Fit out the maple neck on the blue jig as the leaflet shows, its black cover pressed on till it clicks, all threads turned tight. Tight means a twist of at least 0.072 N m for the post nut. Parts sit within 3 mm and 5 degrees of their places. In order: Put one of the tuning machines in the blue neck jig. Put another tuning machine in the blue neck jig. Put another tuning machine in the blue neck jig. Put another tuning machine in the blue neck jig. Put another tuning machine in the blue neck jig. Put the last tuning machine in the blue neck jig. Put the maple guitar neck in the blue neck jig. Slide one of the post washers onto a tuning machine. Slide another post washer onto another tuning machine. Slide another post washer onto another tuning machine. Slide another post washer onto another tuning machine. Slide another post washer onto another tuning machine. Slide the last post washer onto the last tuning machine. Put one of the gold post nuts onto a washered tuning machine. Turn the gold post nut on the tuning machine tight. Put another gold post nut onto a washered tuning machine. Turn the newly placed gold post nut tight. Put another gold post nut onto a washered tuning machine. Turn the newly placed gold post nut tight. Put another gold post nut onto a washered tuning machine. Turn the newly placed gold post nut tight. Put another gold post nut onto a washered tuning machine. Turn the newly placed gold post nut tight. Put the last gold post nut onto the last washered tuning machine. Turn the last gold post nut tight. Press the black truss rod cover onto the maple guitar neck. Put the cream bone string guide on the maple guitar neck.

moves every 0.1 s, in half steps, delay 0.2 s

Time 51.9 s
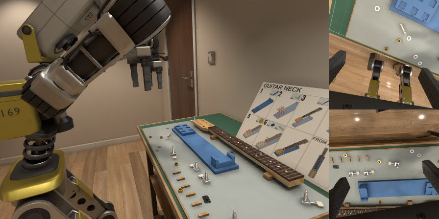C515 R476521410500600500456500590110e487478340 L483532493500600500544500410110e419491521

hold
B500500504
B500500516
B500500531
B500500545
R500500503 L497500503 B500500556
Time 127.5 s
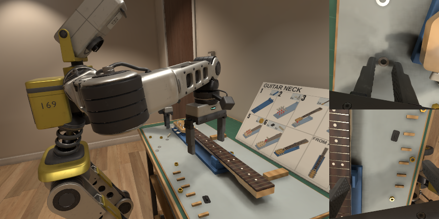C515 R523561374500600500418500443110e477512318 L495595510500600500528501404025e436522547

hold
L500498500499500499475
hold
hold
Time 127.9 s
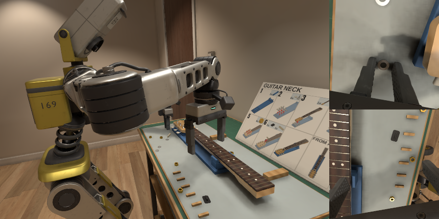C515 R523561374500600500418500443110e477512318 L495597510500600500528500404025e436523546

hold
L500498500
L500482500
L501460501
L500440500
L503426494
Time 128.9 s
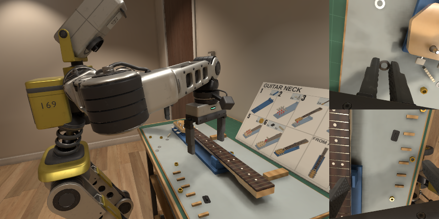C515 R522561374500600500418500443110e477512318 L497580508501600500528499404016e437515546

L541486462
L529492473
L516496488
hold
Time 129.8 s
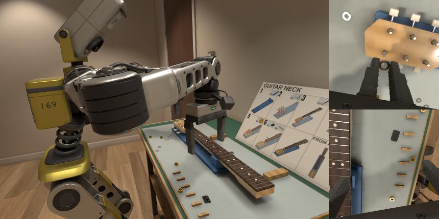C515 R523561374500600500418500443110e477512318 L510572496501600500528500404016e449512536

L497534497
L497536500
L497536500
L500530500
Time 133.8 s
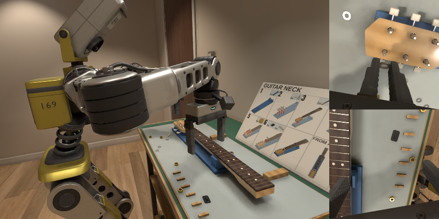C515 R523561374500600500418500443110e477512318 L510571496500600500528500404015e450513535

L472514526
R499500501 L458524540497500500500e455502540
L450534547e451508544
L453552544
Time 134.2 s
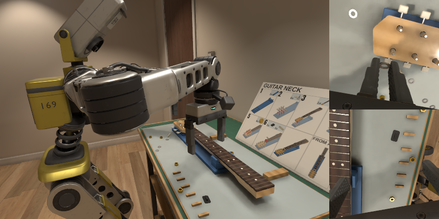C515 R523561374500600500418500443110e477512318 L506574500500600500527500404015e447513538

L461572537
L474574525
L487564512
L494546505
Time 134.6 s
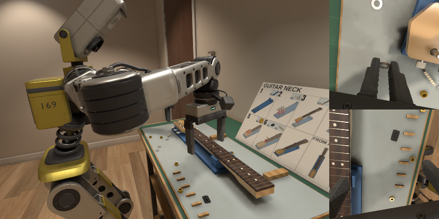C515 R522561374500600500418500443110e477512318 L496587509500600499528499404015e437518546

L499530501
L500514500
hold
hold
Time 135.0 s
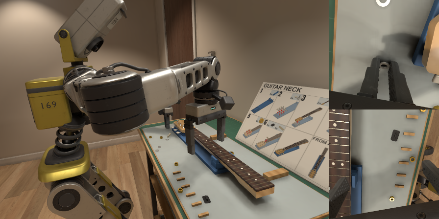C515 R522561374500600500418500443110e477512318 L495596510500600499528499404015e435523547

L500500500500500500510
hold
L500496500
L500480500
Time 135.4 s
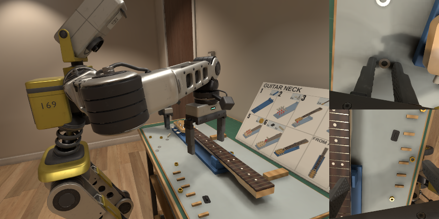C515 R522561374500600500418500443110e477512318 L495596510500600499527499404025e435523547

L500460500
L500438500
L499428499
L492446497
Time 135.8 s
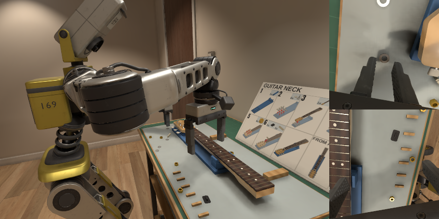C515 R522561374500600500418500443110e477512318 L495590510500600499528499404025e435521547

L483476494
L486508497
L493526498503500500500
L497522500
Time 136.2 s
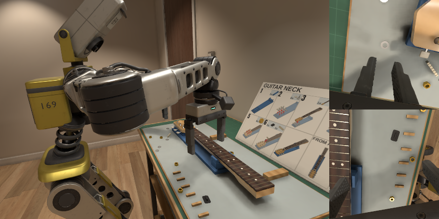C515 R522561374500600500418500443110e477512318 L493580509500600499527499404025e433516549

L499508499500500500500
hold
hold
L508516503
L515532505
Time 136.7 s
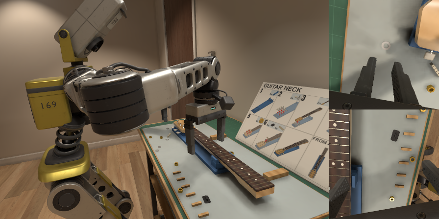C515 R522561374500600500418500443110e477512318 L492584509500600500528500404025e433518549

L515544505
L514548503
L507540502
L503528500499500499500
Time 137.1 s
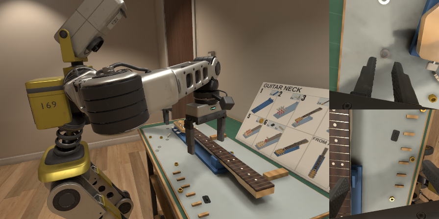C515 R522561374500600500418500443110e477512318 L495590510500600500528500404025e435521547

L500514500
hold
L500500500
hold
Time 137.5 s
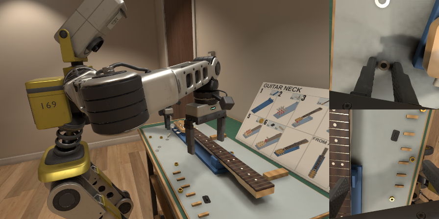C515 R522561374500600500418500443110e477512318 L496597510500600500528499404025e436524546

L500500500500500500475
hold
hold
hold
L500496500
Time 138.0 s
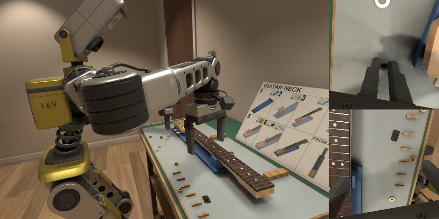C515 R522561374500600500418500443110e477512318 L496597510500600500528500404015e436524547

L500482500e501484501
L500462500
L501440499
L506424495
L523424478
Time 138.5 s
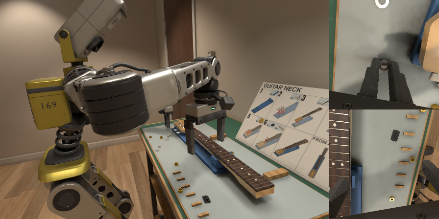C515 R522561374500600500418500443110e477512318 L496592510501600500527500404015e435521547

L541432459
L550454451501500501500
L550474451
L541488462
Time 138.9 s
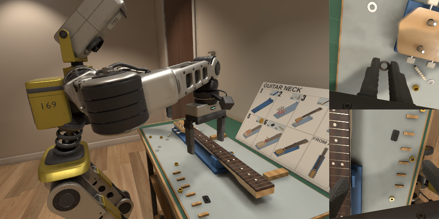C515 R522561374500600500418500443110e477512318 L500576505500600500528500404015e440514544

L529492473500500500500
L515496486
hold
hold
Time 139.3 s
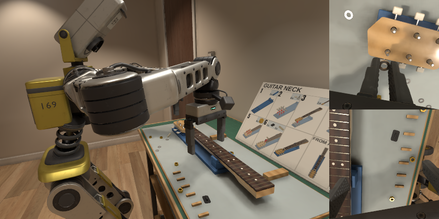C515 R522561374500600500418500443110e477512318 L509572496500600500528500404015e449513536

L500512500
L500526500
L501534501
L501536501499500499500
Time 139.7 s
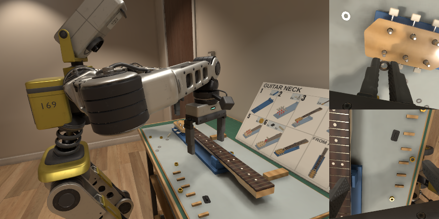C515 R522561374500600500418500443110e477512318 L510573496500600500528500404015e450513535

L500534500
L500530500
L500524500
L500514500
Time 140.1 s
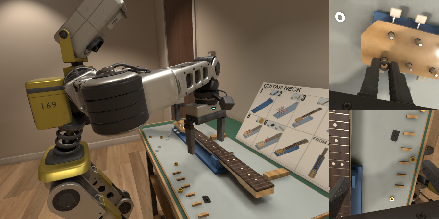C515 R522561374500600500418500443110e477512318 L510581496500600500528500404015e450517535

L500506500
hold
hold
hold
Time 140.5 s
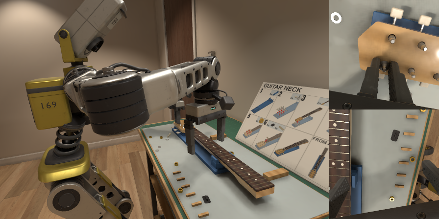C515 R522561374500600500418500443110e477512318 L510584496500600500528500404015e450519535

L500500500500500500510
hold
hold
hold
L500492500
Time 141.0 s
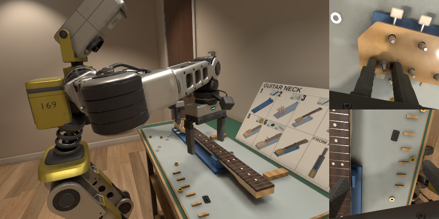C515 R522561374500600500418500443110e477512318 L510584496500600500528500404025e450519535

L500476500
L500466514
L502466537
L501476559
L502492578
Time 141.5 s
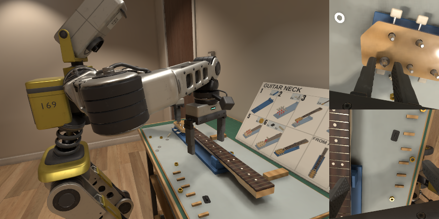C515 R522561374500600500418500443110e477512318 L510580497500600500528500404025e449517536

L500510579501500501500
L501526565
L501530545
L500530530
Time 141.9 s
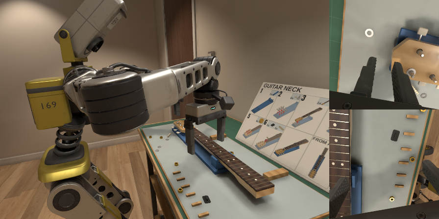C515 R522561374500600500418500443110e477512318 L511578512500600500528500404025e444516541

L499522517
hold
hold
hold
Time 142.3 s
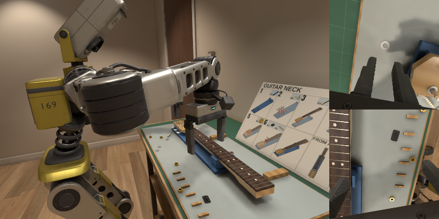C515 R522561374500600500418500443110e477512318 L511584520500600500527500404025e443519542

L501500501
L501502501
L507516502
L513532502
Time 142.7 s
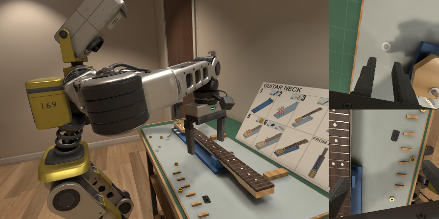C515 R522561374500600500418500443110e477512318 L511584520500600500528500404025e443519542

L514544503
L513548505
L508540503
L503526500
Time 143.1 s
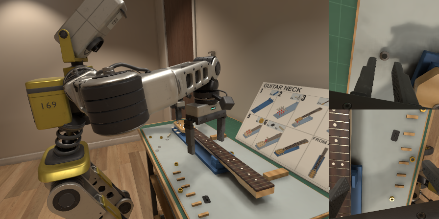C515 R522561374500600500418500443110e477512318 L513592521499600500528500404025e445522540

L500512500
L499504501501500499500
hold
hold
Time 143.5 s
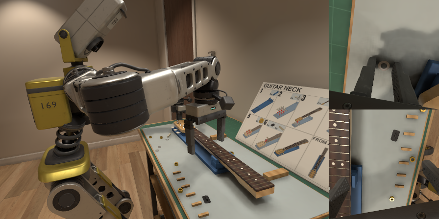C515 R522561374500600500418500443110e477512318 L514596521500600500528500404025e446525538

L500500500500500500475
hold
hold
hold
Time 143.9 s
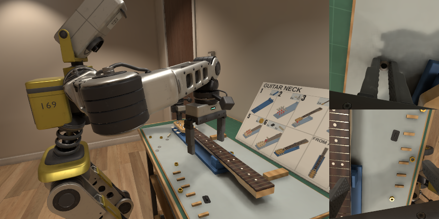C515 R522561374500600500418500443110e477512318 L514597521500600501528501404015e446525538

L500496500
L500480500
L500458500
L502436496e496462507
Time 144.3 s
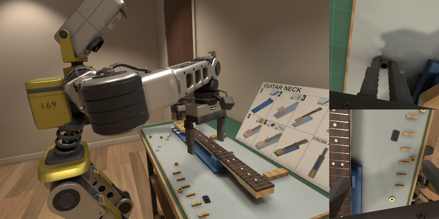C515 R522561374500600500418500443110e477512318 L514596521500600501527501404015e446525538

L505422487
L511424462
L518436434
L522456421499500501500
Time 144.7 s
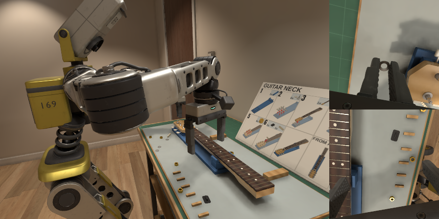C515 R522561374500600500418500443110e477512318 L515581519501600501528501404015e446518539

L521476426
L516488441
L511492459
L506496480
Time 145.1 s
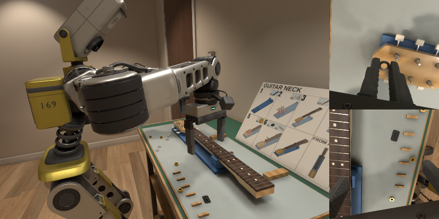C515 R522561374500600500418500443110e477512318 L519573502500600500528500404015e452513532

hold
L500500500
hold
L500502500
L501514501
L501526501
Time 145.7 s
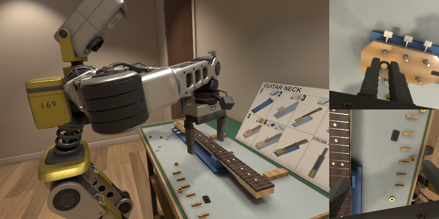C515 R522561374500600500418500443110e477512318 L520572498500600500528500404015e455513529

L500534500
L501536499
L501534499
L500530500
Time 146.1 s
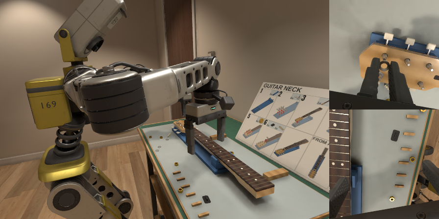C515 R522561374500600500418500443110e477512318 L520577499500600500528500404015e455515529

L500522500
L500514500
L500508500
hold
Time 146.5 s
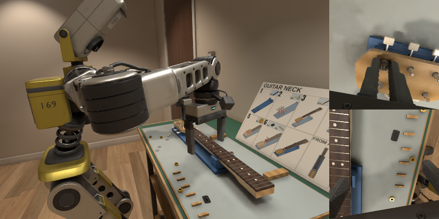C515 R522561374500600500418500443110e477512318 L520583499500600500528500404015e455519529

hold
L500500500500500500510
hold
hold
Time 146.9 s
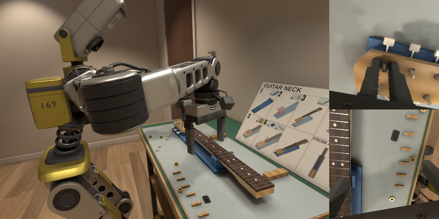C515 R522561374500600500418500443110e477512318 L520584499500600500528500404015e455519528

hold
L500496500
L499482499
L495466494
L477464475500496500500
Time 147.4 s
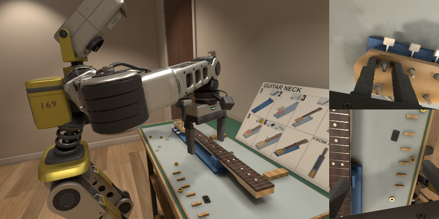C515 R522561374500600500418500443110e477512318 L520584498500600500528500404025e455519528

L458472455500494500500
L441486437500488500500
L433496429500482500500
L430500426500478500500e497492506
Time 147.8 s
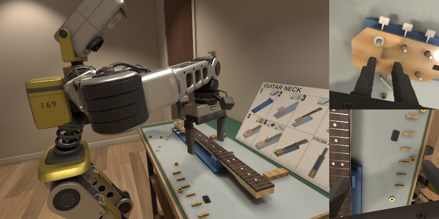C515 R522561374500600500418500443110e477512318 L513577491500600500531500405025e454515531

L432506427500478500500e503494497
L440518436499482501500e507502493
L454528448499484501500e509512489
L467532465499490501500
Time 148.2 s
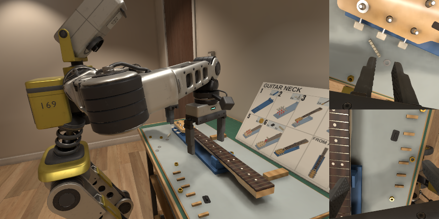C515 R522561374500600500418500443110e477512318 L498578476501600501545500411025e453514532

L481530480499494501500
L492518491
L497506497500500500500
hold
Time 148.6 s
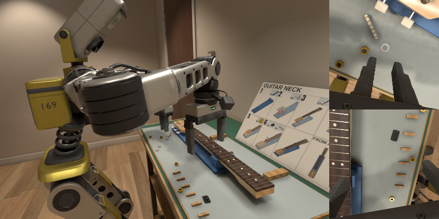C515 R522561374500600500418500443110e477513318 L491584469500600500552500415025e454517530

hold
L507514504
L511532509
L511544509
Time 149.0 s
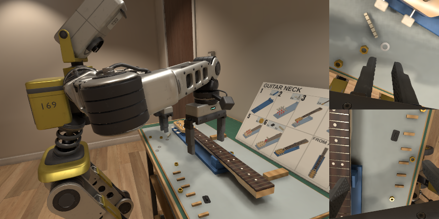C515 R522561374500600500418500443110e477513318 L491584469501600500552500414025e454517530

L508546506
L506540503
L503526500
L500512500
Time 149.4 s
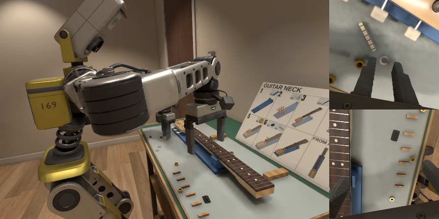C515 R522561374500600500418500443110e477513318 L494594470500600500552500414025e454522529

hold
hold
hold
L500500500500500500475
hold
